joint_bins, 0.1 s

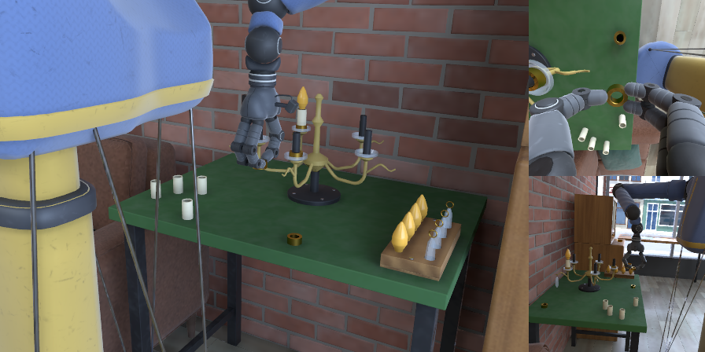R joints 93 28 -122 140 -67 -21 17, 418 -107 169, 0 1 -100, -100 0 0, 24, tips 0 -26 159, 15 20 160, -15 21 160. Torso joints 839. Base. Camera -544 -728 520, 80 51 -32, 54 -84 2

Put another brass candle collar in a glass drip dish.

137 133 130 128 129 138 123 15 128 128 128 128 128 128 128 128 128 128 128 128 128
